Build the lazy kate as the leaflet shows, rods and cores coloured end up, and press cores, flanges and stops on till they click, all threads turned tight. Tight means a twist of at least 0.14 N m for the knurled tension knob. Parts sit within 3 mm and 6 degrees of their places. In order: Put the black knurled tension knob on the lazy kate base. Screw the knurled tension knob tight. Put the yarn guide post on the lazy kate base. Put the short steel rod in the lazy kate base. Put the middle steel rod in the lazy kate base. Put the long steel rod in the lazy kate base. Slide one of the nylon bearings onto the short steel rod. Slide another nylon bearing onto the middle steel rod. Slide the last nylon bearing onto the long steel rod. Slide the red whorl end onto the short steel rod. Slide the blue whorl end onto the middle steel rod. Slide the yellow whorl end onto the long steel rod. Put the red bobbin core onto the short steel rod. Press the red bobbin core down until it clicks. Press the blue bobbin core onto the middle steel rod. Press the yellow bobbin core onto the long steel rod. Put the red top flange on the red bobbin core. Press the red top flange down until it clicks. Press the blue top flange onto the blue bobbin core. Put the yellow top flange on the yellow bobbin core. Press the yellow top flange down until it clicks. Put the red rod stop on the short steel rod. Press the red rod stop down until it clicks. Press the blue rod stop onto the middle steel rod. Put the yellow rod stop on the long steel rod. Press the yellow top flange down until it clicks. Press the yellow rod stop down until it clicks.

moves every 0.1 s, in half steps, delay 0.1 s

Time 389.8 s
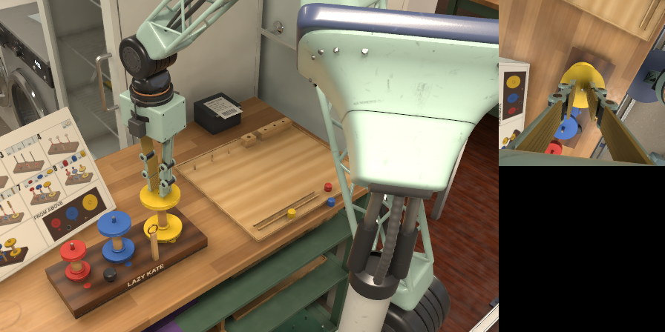C538 R455704493500600500582500443023e526544436

R500510500
R500508500
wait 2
R500508500
R500514500
R500520500
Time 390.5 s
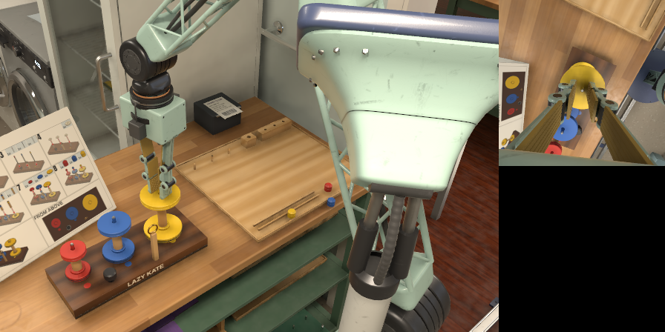C538 R454705493500600500582500443023e525544436

R500526500
R500532500
R500534500
R500536500
R500534500
R500526500
R500518500
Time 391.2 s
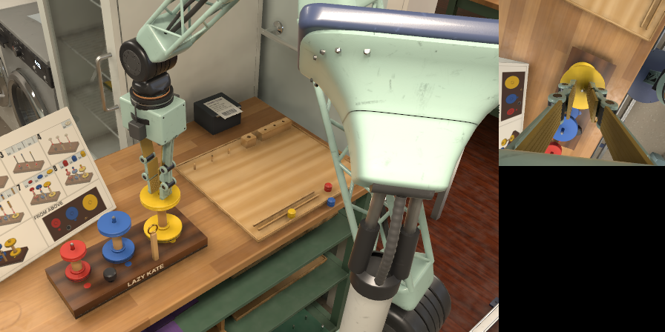C538 R454705493500600500582500443023e525544437

R500510500
R500504500
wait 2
R500484500
R504464501
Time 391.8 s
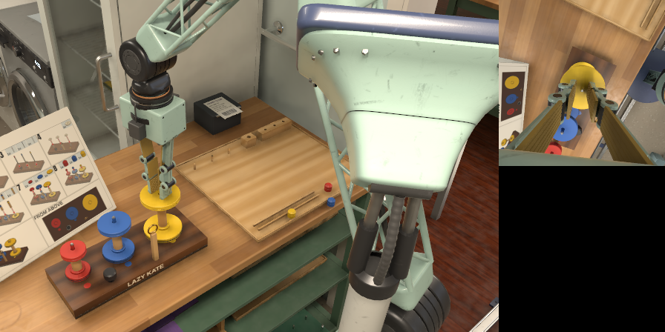C538 R454705493500600500582500443023e525544436

R520446509500498500500
R539444520500496500513
R570464534500488500500
R593488543500480500500
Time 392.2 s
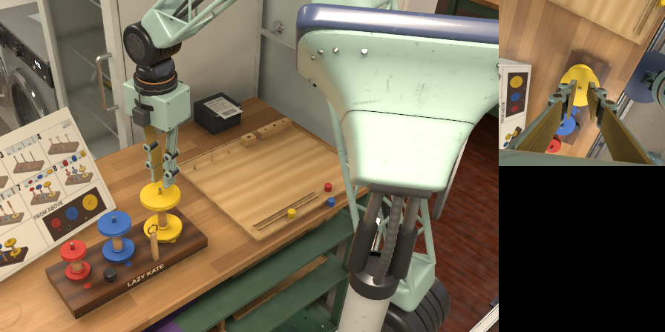C538 R460695495500600500583501445024e534540433

R604512549500472498500
R604524549500468498500
R602532550502466498500
R604536549501464496500
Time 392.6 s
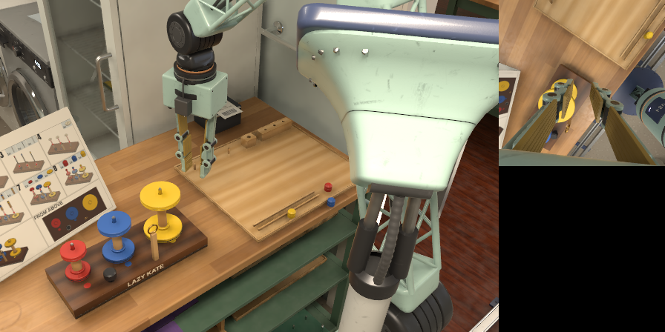C538 R483698506498600499594502466036e543539436

R602538548503464495500
R602540548503464495500
R602542548503464495500
R600542550503464495500
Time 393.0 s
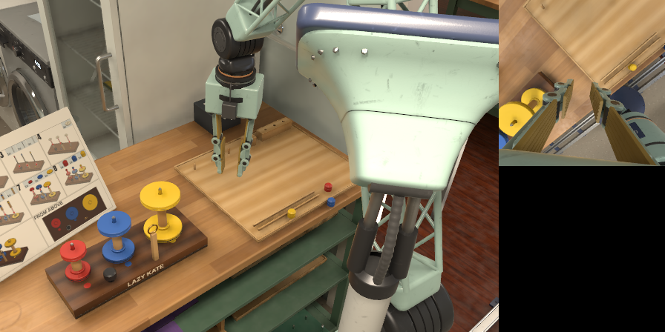C538 R502705515498600499599502488036e548540442

R602542548503466495500
R602540548503466495500
R602542548503464495500
R600542548503464493500
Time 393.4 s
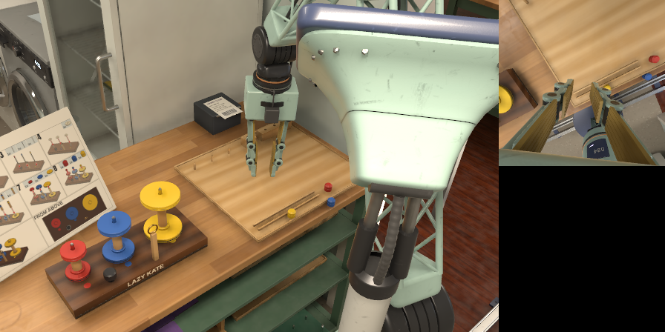C538 R522713525497600499599503512036e554542452

R602542548503464493500
R602542548503464495500
R602540548503466495500
R600540548503468495500
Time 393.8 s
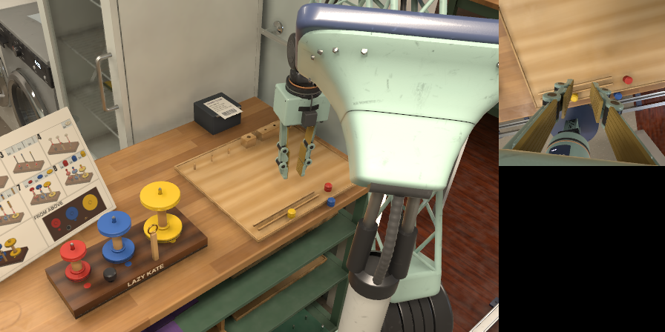C538 R543721534497600499593503537036e561546463

R598540546503472493500
R594540545503480493500
R572530536503488495500
R550522523
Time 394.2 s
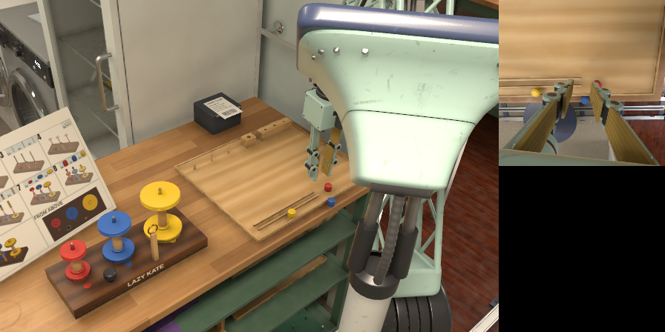C538 R562729544498600499585502553036e569551474

R526510510
hold
R500500500501500496500
hold
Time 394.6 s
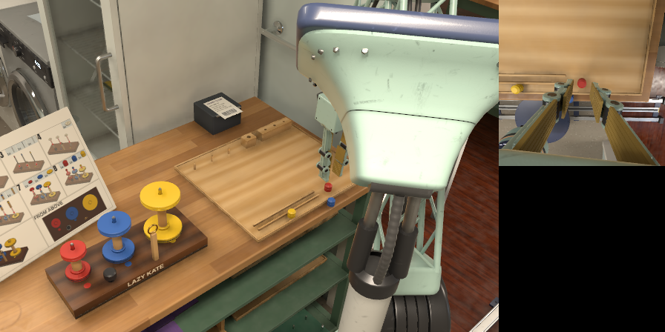C538 R567731546499600500584501554036e570551475

R500504500
R500514500
R500528500
R500544500
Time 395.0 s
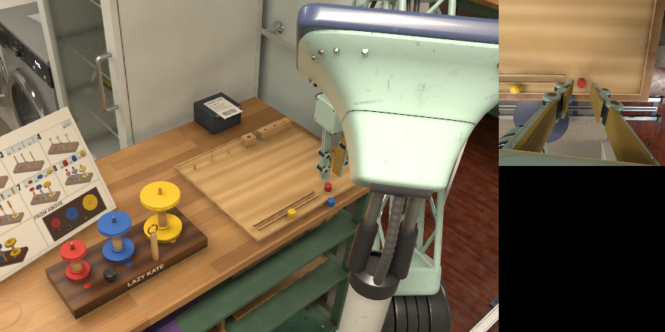C538 R567732546500600500584500554036e570552477

R500552500
R498546500
R500530500
R500512500
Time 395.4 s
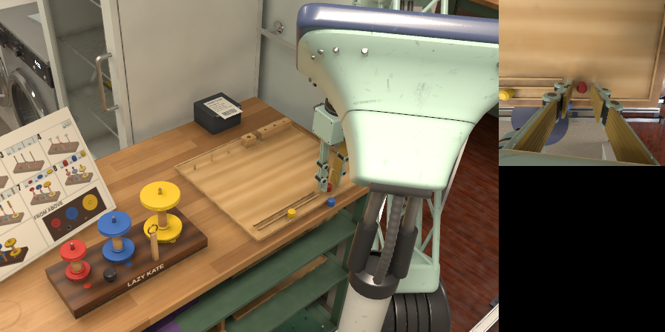C538 R566742546500600500584500554036e570557485

R500504500
hold
R500500500500500500463
hold
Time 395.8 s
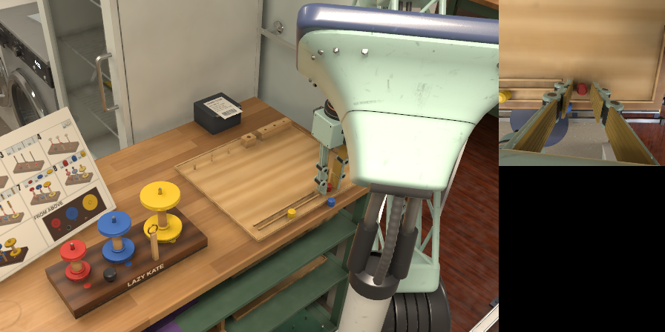C538 R566743546500600500584500554036e570557485

hold
hold
hold
hold
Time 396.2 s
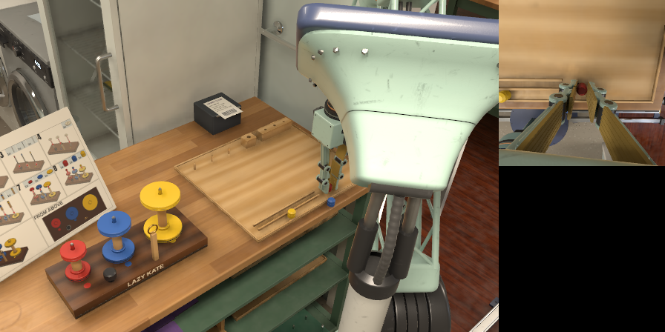C538 R566743546500600500584500554020e570557485

hold
hold
R498476498
R493452497
R476424487
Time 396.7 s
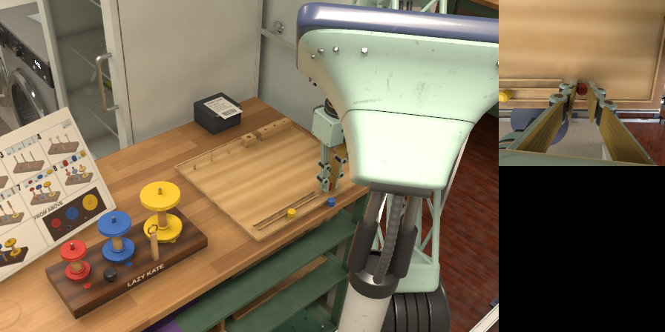C538 R566738545500600500584500554020e569554481

R456416478
R434416463
R421428457498502500500
R412444450
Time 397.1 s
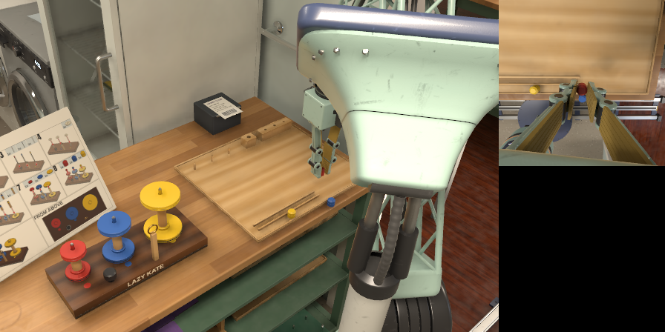C538 R554722539501600501585498553020e564546464

R408450449496502503500
R403458448497502505500
R401462446497502505500
R399468444497502505500
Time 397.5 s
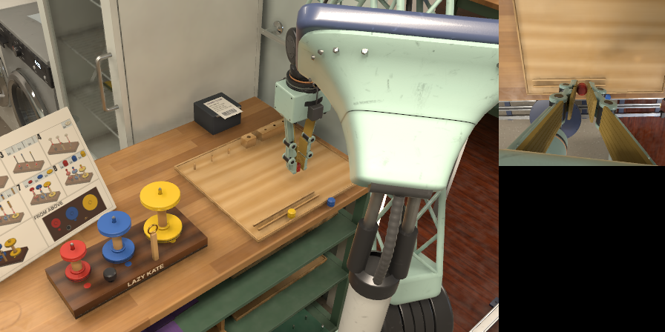C538 R535712529502600502585498552020e557541450

R399472444497502505500
R397476444497502505500
R397476444497502505500
R397476444497504505500
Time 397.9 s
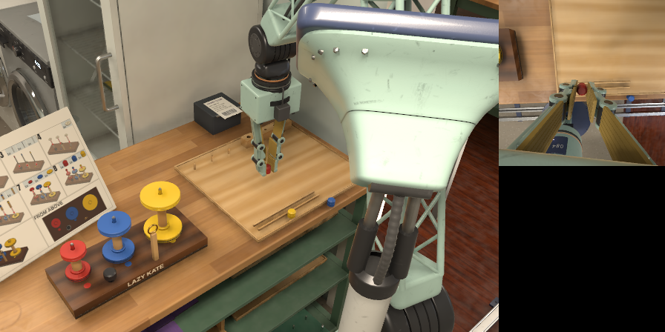C538 R514706518502600502586497550020e551539441

R396478443
R397480444495502505500
R397480444495502505500
R397480444
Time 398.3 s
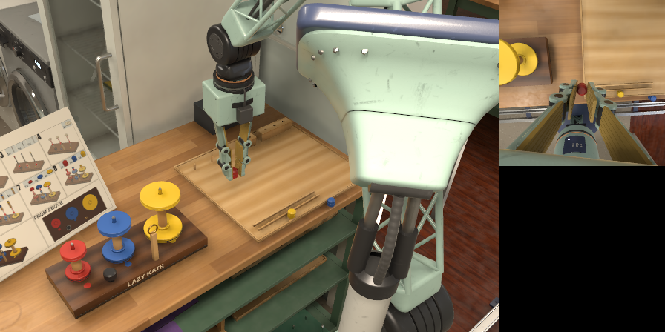C538 R493701506502600502587497549020e545538435

R396480443497502505500
R397478444497504505500
R397480444
R395480445497502505500
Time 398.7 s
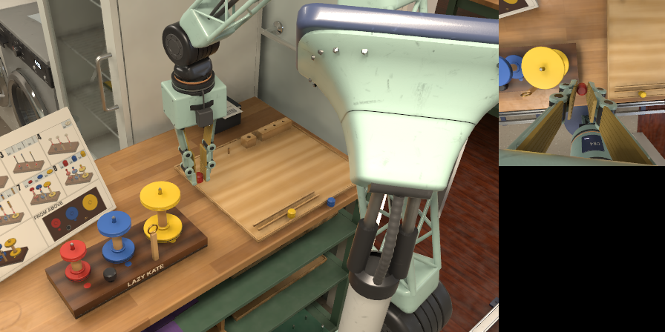C538 R472697495502600502588498547020e538539430

R395482443497502505500
R397482444
R397484444497502505500
R395488445497504505500
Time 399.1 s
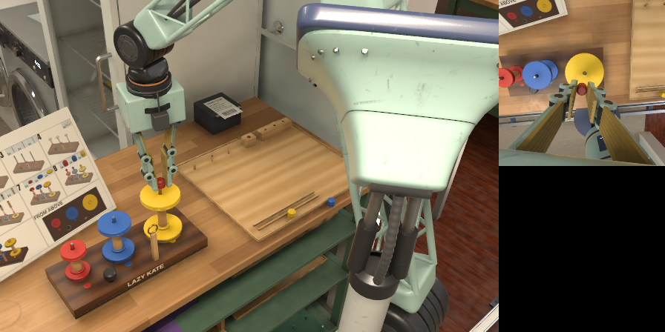C538 R451692483502600502589498545020e530540427

R395492443
R393498443497502505500
R395504443497502505500
R395516445
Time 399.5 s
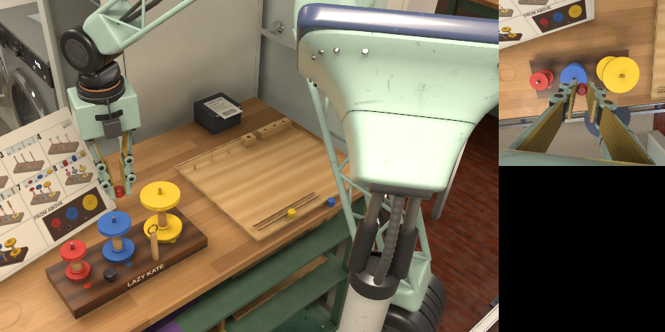C538 R430691472502600501590498543020e518544426

R397528446497502505500
R408548453
R427566460
R456566476499500504500
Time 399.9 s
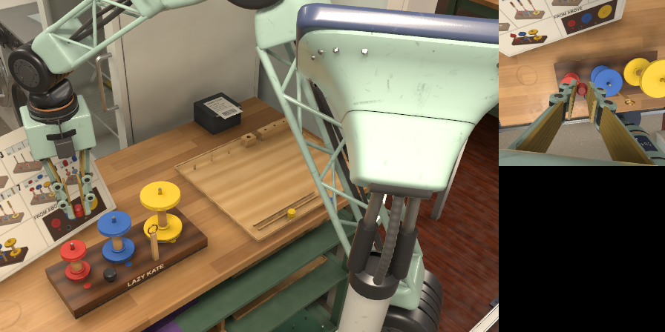C538 R411699462502600500591498543020e502551425

R480552491
R496530499
hold
hold
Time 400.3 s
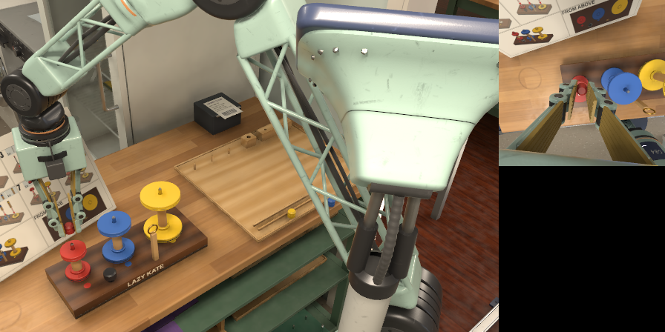C538 R409707461500600500591500543020e499553426

hold
R499502496
R503504492
R506506483
R509506476
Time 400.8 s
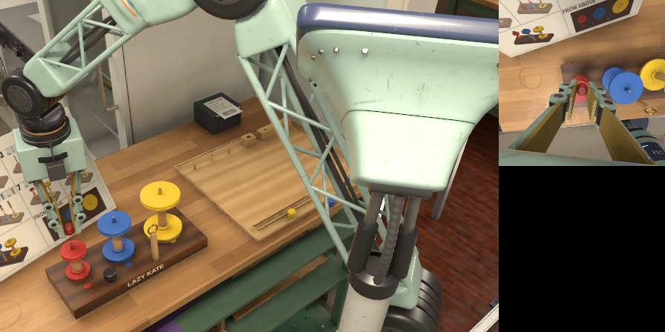C538 R409707459500600500591500543020e499552425

R507506477
R506506483
R501508494
R502512498
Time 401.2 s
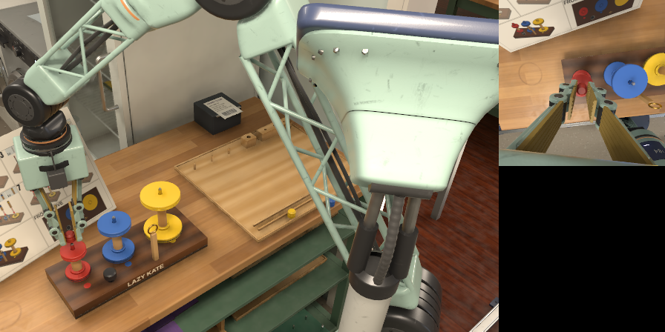C538 R411708455500600501590500543020e499552424

R500516500
R500516500
R500516500
R500516498
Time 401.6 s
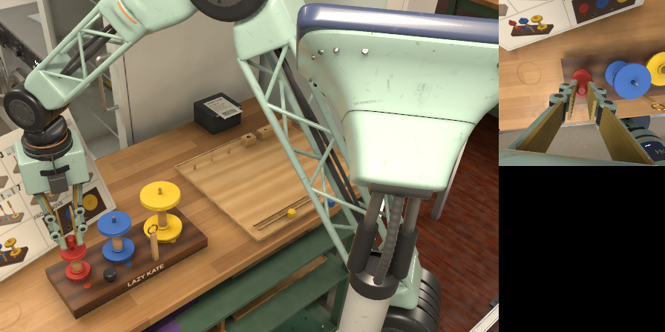C538 R410711455500600500591500543020e497553425

hold
R500504500
hold
hold
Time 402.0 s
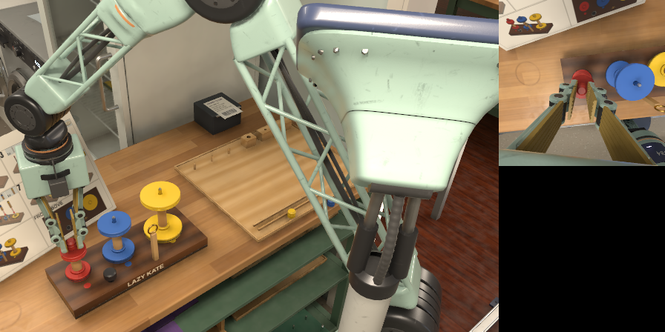C538 R410713455500600500590500543020e497553425

R500506500
R500510500
R500514500
R500518500
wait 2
R502510498
R502504498
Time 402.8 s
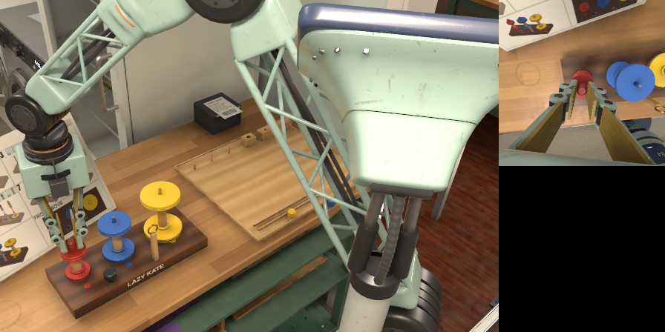C538 R410713455500600500591500543020e497553425

R502502498
hold
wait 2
R500502500500500500512
hold
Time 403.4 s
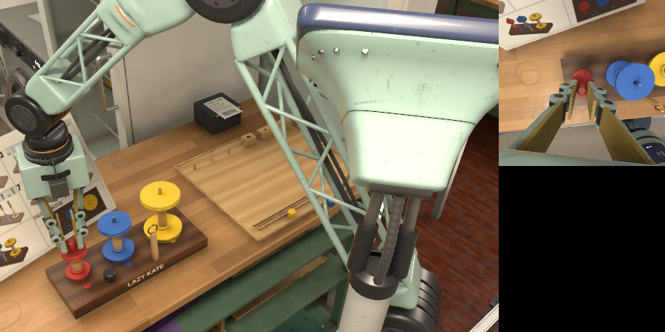C538 R411713455500600500591500543020e497553424

hold
hold
hold
hold
R500488500
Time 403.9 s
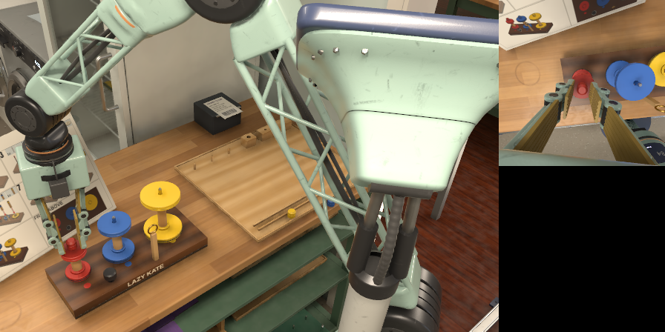C538 R411713455500600500591500543032e497553425

R498476502
R498470502
R498476502
R500486500
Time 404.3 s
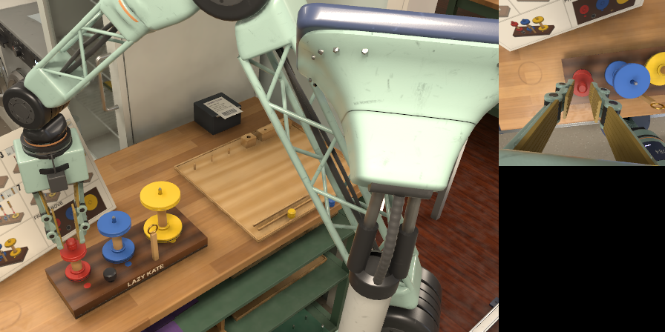C538 R410708455500600500591500543032e499552424

hold
hold
R500500500500500500467
hold
hold
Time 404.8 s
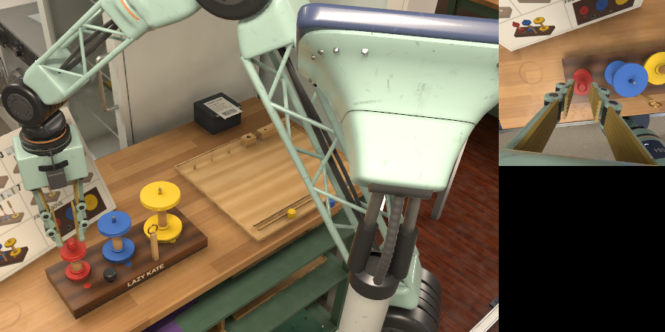C538 R410708455500600500591500543029e500552424

hold
hold
hold
R500502500
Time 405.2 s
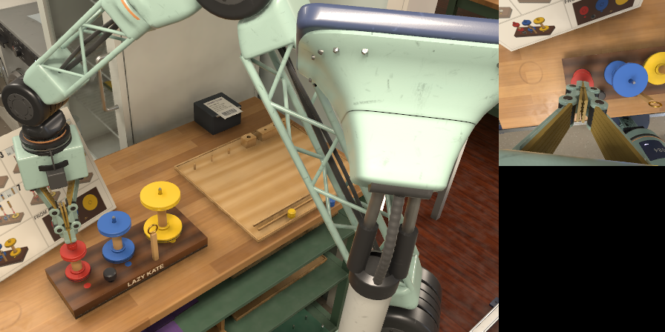C538 R410708455500600500591500543000e500552424

R500504500
R500508500
R500508500
R500508500
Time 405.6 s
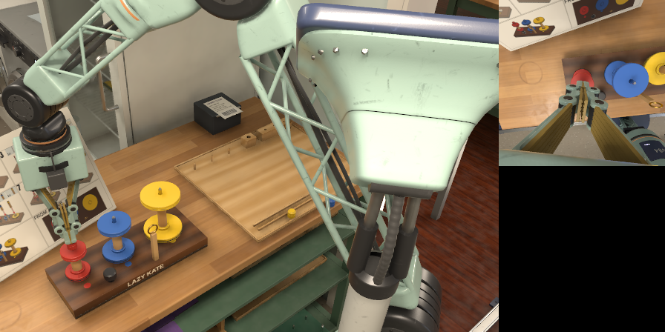C538 R410709455500600500591500543000e499552424

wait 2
R500508500
R500514500
R502518500
R502524500
R502530500
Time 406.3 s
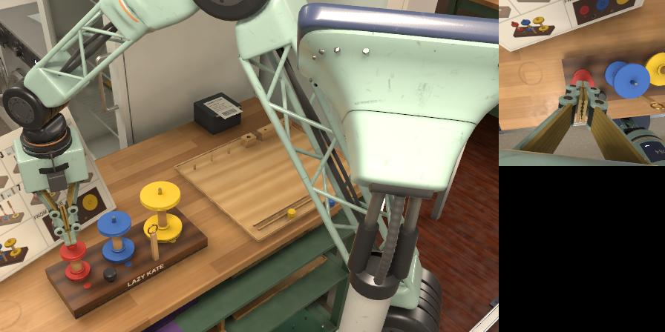C538 R410709455499600500591500543000e499552424

R502536500
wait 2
R502526500
R502516500
R502510498
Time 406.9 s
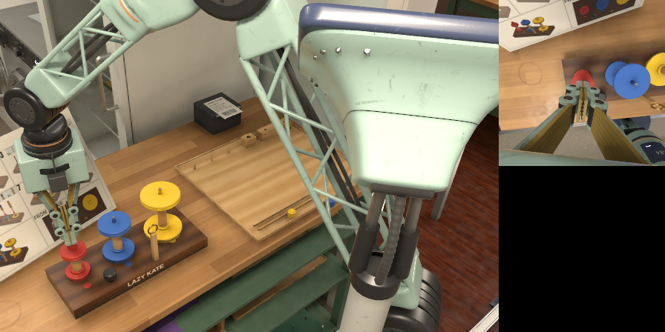C538 R410709455499600500591501543000e499552424

R502504498
hold
R500504500
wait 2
R504480501
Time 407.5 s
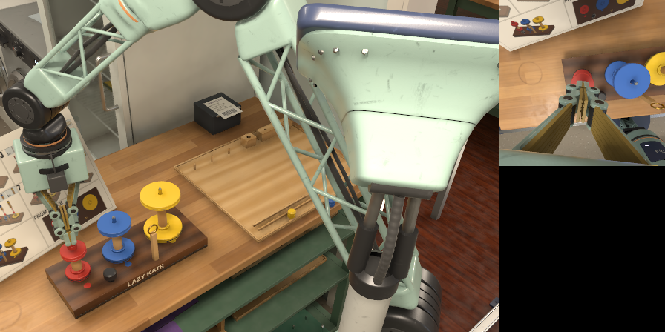C538 R410709455500600500591500543000e499552424

R511456506
R537434517
R563434529500498500536
R587448540
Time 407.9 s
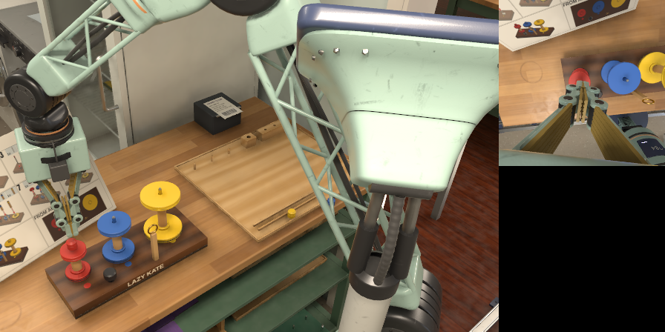C538 R415700457499600500590500543000e509547423

R600468548500496498500
R605488551499496496500
R609498551499494496500
R609506551
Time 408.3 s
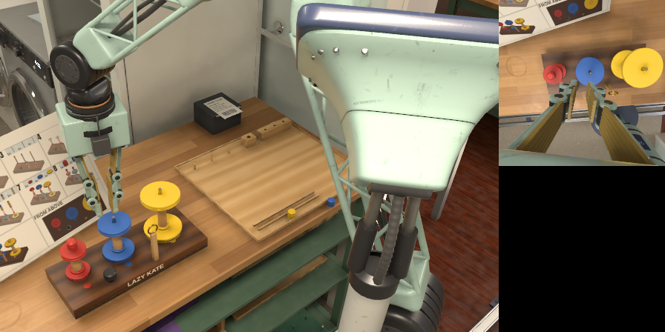C538 R435694467498600500589502545034e525541424

R609510553501494496500
R609514551501494496500
R607518551501494496500
R609522551503496495500
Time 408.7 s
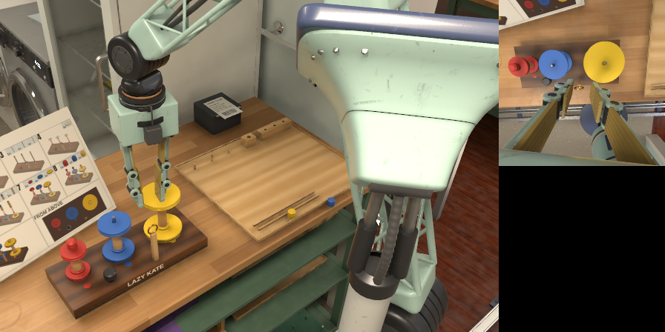C538 R457696477498600499587503549036e536538425

R607524551503494495500
R608522549
R607524551503494495500
R607524551503494493500
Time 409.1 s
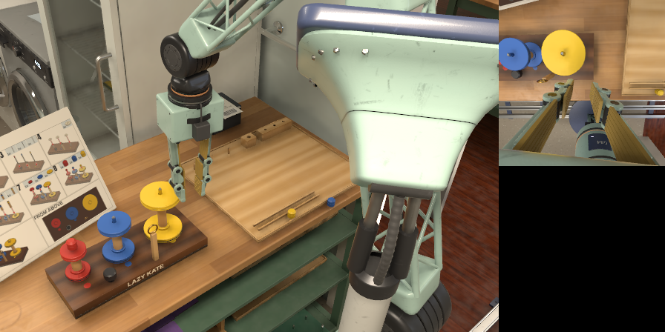C538 R479700488497600499585503552036e545537427

R607524551503494493500
R607522551503496493500
R609522551503496495500
R607522551503494495500
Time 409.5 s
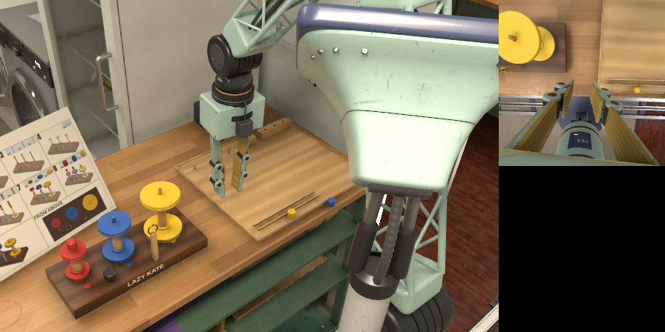C538 R501705498497600499583503555036e551536431

R609524551503494493500
R607524553503494493500
R607524551503494493500
R609524551503494493500
